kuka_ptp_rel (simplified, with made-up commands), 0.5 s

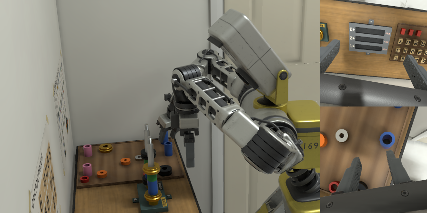R joints 114 65 -117 136 -109 95 125, 361 -306 110, 26 -38 -89, -82 -57 0, 44. L joints 146 59 -106 115 130 -107 58, 305 245 322, 0 0 -100, 0 100 0, 110. Torso joints 273. Base. Camera 363 1465 945, 1 -93 -37, -100 1 -5

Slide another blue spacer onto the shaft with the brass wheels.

R: PTP_REL {A1 -2.98, A2 3.76, A3 -3.19, A4 -1.18, A5 -8.31, A6 3.75, A7 5.01}
